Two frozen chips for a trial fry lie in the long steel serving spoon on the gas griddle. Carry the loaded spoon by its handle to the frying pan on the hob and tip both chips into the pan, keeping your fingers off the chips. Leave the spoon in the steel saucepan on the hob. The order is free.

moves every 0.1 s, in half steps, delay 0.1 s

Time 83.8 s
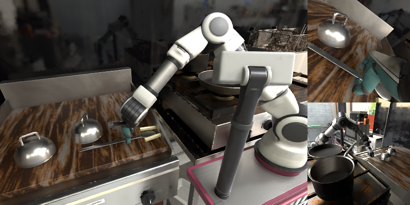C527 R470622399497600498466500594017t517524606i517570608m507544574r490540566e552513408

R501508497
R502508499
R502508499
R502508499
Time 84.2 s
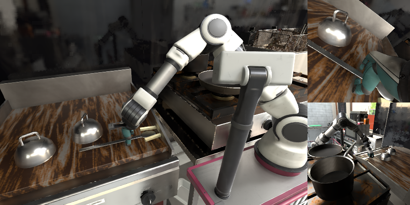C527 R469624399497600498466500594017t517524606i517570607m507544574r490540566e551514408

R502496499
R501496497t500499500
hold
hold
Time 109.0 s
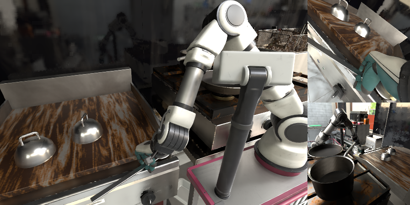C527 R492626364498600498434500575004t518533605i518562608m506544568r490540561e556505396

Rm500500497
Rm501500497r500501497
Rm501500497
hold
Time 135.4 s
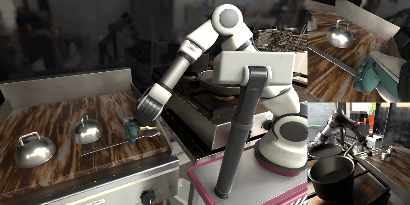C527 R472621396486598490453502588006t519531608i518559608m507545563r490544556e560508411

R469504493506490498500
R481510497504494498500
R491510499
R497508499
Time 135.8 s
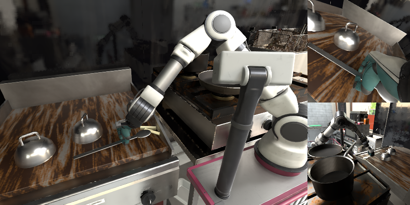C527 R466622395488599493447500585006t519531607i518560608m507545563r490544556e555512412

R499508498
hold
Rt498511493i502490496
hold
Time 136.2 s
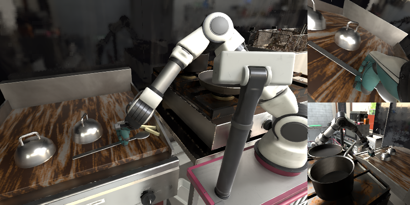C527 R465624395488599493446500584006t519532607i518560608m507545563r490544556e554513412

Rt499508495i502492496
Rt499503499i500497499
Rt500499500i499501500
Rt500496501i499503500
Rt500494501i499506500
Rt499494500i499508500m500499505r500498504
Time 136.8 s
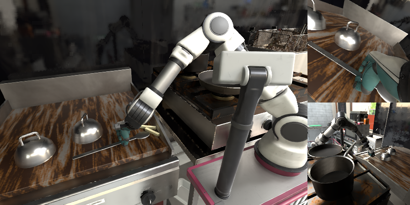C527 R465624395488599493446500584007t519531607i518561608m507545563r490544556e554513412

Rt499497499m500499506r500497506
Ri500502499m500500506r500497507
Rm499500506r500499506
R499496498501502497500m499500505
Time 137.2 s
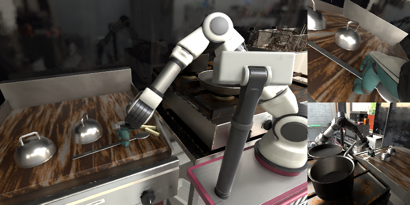C527 R465624395488599493446500584016t518526606i517568608m507544569r490540562e554513412

R494496496502506495500r500500503
R490498491505510491500m500500502
R488498488506512489500
R488496488507510491500
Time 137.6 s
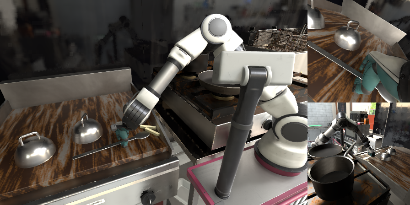C527 R464624394493600496451500587015t518526606i517568607m506544574r490540566e550516409

R492498492506508493500
hold
hold
R502496499500500500500
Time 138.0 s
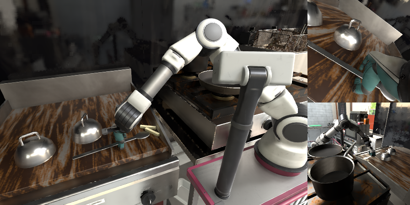C527 R462624393497600499455500589015t518526606i517568607m506544574r490540566e548517407

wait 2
R502498499
R502502499
R502504499
R502504499
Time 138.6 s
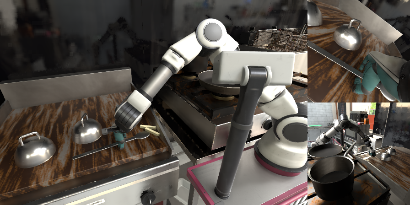C527 R462624393497600499455500589015t518526606i517568607m506544574r490540566e548518407

R502496499
Ri500500501
hold
R501498497
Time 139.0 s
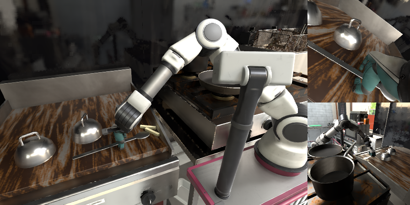C527 R462624393497600499455500589015t518526606i517568608m506544574r490540566e548518407

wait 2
Rt500505500i500495500
hold
Ri501495500
Rt500502500i501495500
Rt500501500i501495500
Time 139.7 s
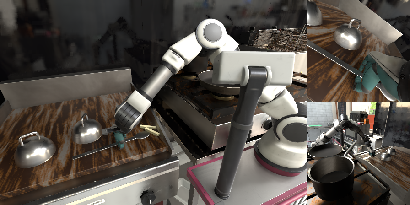C527 R462624393497600499455500589008t518530606i518563608m506544574r490540566e548518407

Rt500502500i500495500
Rt500499499i500499499
Rt500503498i500496498m500500499r500500498
Rt500507496i501493496m500500497r500500497
R502498499t501509496i502492496
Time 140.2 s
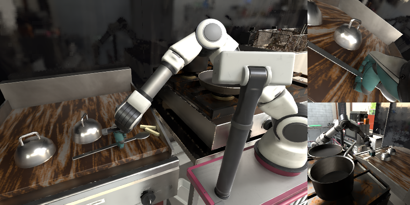C527 R462624393497600498455500589006t518531606i518560607m506544573r490540565e548518407

Rt501509496i502490495m500500497r500500497
R502500499t501510496i502489495m500500497r500500497
Rm500500497
Rm500500497r500500497
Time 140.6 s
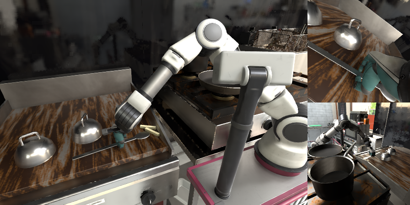C527 R462624393497600499455500589005t518532606i518561608m506544570r490540562e548518407

hold
R502500499m500500497r500501497
hold
R502496499
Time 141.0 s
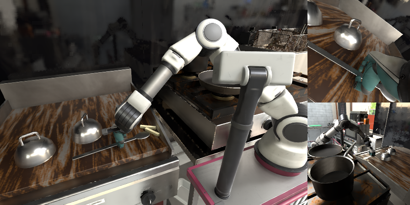C527 R462624393497600498455500589005t518532606i518560608m506544567r490540559e548518407

R502494499m500501497r500501498
R500492500501500502500
R498484501500500504500
R496476502500500506500
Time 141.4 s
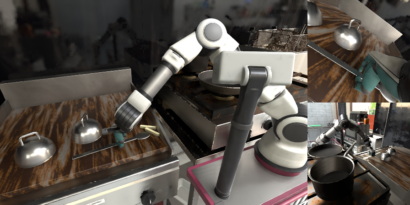C527 R462624394496600499455500589006t518532607i518560608m506545563r490542556e548517407

R494474507500496506500
R490478513500492504500
R492482516499492503500
R493486514500494500500
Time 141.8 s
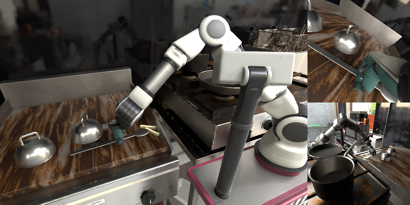C527 R460620395493600498452498588006t518532607i518560608m506545563r490542556e550515408

R497492508500496500500
hold
R502496499
hold
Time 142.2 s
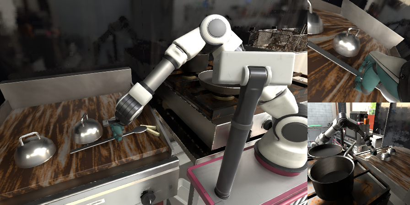C527 R459618397493600498450498586006t518532607i518560608m506545563r490542556e551514409

R502496499
R504496509501494502500
R507494523502488504500
R512492538502482506500
R516492548503476507500
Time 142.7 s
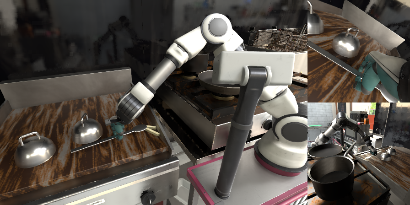C527 R460618401491600498445497583006t518532607i518560608m506545563r490542556e555512412

R520492554503474507500
R525496555500476504500
R521502545499482503500e533494538
R515510531499488503500
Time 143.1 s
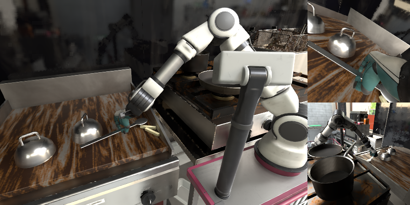C527 R463618411488599498433493574006t518532607i518560608m506545563r490542556e561509416

R510518513498494501500
R505520502
R502512490500502500500
R502504478500506500500
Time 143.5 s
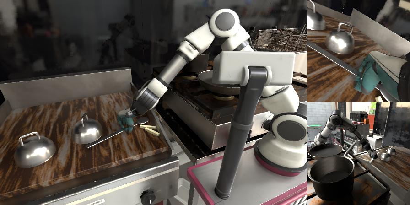C527 R465621415487599496429494570006t518532607i518560608m506545563r490542556e563510421

R500500468500510500500
R498498464500512500500
R499496466500512500500
R501496467500514500500
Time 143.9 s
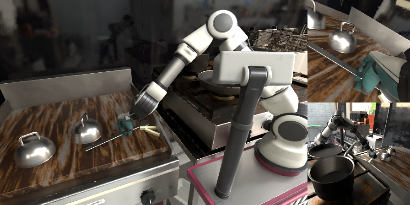C527 R465622409487599497433494574006t518532607i518560608m506545563r490542556e560511418

R511498474502514499500
R522498480502514499500
R525496483500514500500
R521496478500512500500
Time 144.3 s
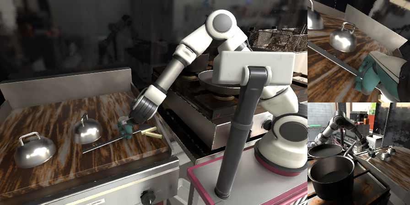C527 R468622404487599499442494581006t518532607i518560608m506545563r490542556e558510413

R516496476500510500500
R510496478500508500500
R506496489
hold
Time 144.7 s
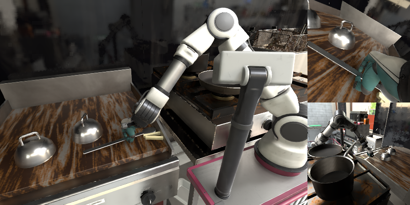C527 R470622400487599499447494585006t518532607i518560608m506545563r490542556e557510411

hold
hold
R491498495500502500500
R481498491497504499500t499510495r500501500
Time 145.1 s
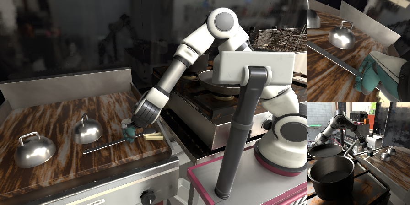C527 R470622399487599499448494585006t518532607i518560608m506545563r490542556e557510411

R477498486497504499500
R480498482497504499500
R493498477498506501500
R507496475498508501500
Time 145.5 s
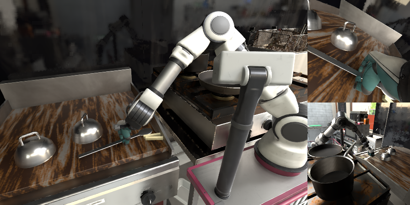C527 R466623396488599498451496587006t517532607i518560609m506545563r490543556e553513409

R521496487500508500500
R526496504500506500500
R527496508500504500500
R521496504500504500500
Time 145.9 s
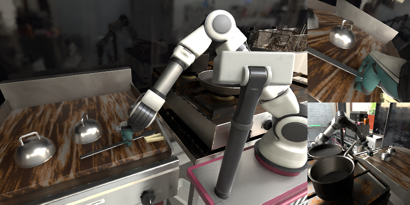C527 R470623395487599498455496589006t517532607i518560609m506545563r490543556e554511408

R505498491
R488498481500498500500e487512499
R477498475e482516499
R475498476500496500500
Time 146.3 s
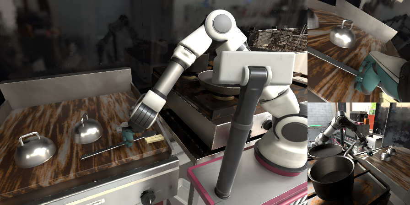C527 R469623393487599498455496589006t517532607i518560609m506545563r490543556e554511408

R474496474
R478496472500496500500
R485496469501496502500
R492496466501496502500
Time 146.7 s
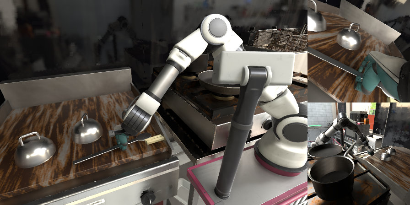C527 R464623388488599498453496588006t517532607i518560609m506545563r490543556e550514406

R501496465
R503496466500498500500
R503496466500496500500
R504496472
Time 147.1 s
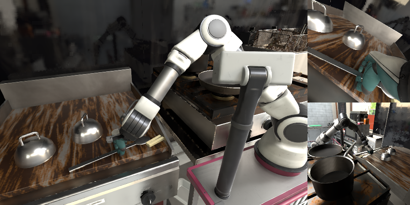C527 R464623381487599498451496587006t517532607i518560609m506545563r490543556e548515403

hold
R502496495
hold
hold
R506496498496500502500
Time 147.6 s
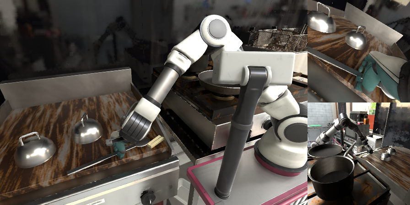C527 R464623378487599497450496587006t517532607i518560609m506545563r490543556e548515401

R510496498493502503500
R511496491493504505500t502509495i502489493
R513496484497506503500
R515496479500508500500
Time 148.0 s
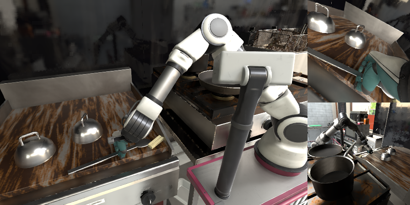C527 R465622377485599494452498588006t517532607i518560608m506545563r490543556e549514401

R517496478500508500500
R517498478500508500500e494504492
R518498480500508500500
R517498484500508500500
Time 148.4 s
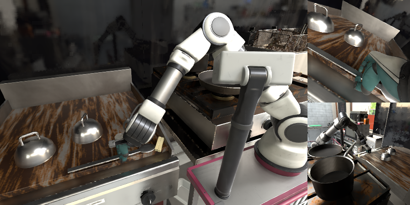C527 R468623373484599495458498591006t518532607i518560608m506545563r490543556e548514399

R515496489
R510496494
hold
hold
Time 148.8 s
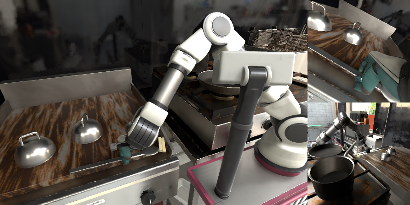C527 R471622371484599495460498592006t518532607i518560608m506545563r490543556e548513398

hold
R495498498497500499500
R488498498
R481496501497500497500
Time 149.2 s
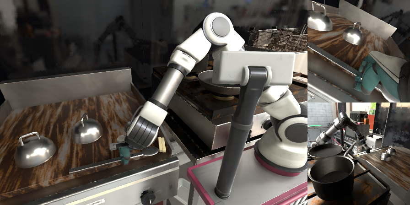C527 R470622371485599494460499592006t518532607i518560608m506545563r490543556e548513398

R476496506497498497500
R476498514
R478500524497498499500
R482500529
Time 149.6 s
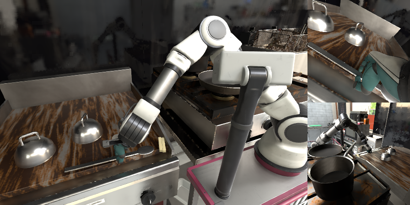C527 R465623373487599492459502591006t518532607i518560608m506545563r490543556e547515399

R484500528499498498500
R485500521
R489502515501498497500
R495502509
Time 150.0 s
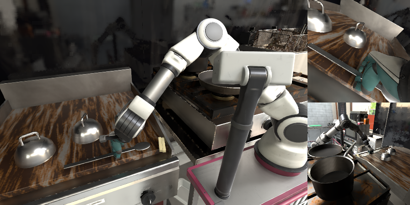C527 R461624378488599491458503591006t518532607i518560608m506545563r490543556e546517403

R499502503501500497500t499507496i502492495
Rt500502499i501497499
Rt500499500i500501500
Rt500496500i499503500
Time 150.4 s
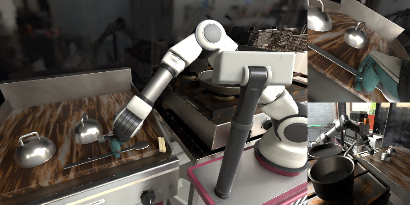C527 R461624379490599492458503590006t519532607i518560608m506545563r490543556e545518403

Rt500494500i499506500
Rt499492501i499509499m500499505r500498504
R502498499t499497500i499508500m500499506r500497506
Ri499506500m500500506r500497507
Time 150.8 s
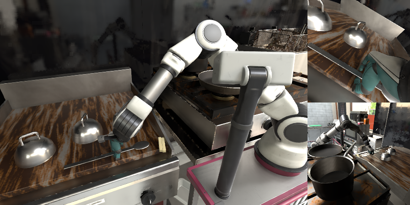C527 R460624379490599492458503590017t518524607i517568607m506544566r490541559e545518403

Rt499502499i500502500m500500506r500499506
R506496500503502497500t499503499i500498500m500500506r500500504
R511494500508504492500t500506498i501494499m500499502r500501501
R513494499510504492500t500508497i501491497m500500497r500500497
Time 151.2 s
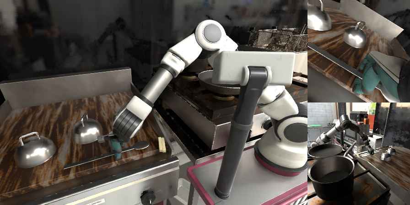C527 R461624379491599493458503591015t517527606i517569607m506544573r490540565e545518403

R513494499510504492500t500498501i500500501m500500501r500500501
R509496501506502493500t500496501
R504496498m500500502
Rm500500502
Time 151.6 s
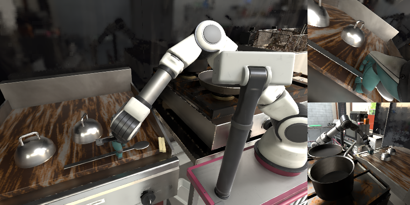C527 R463624380497600498460500592014t517527606i517567608m506544573r490540566e544519400

Rm500500501
hold
R502500499500502500500
R502504499
R502504499501502502500
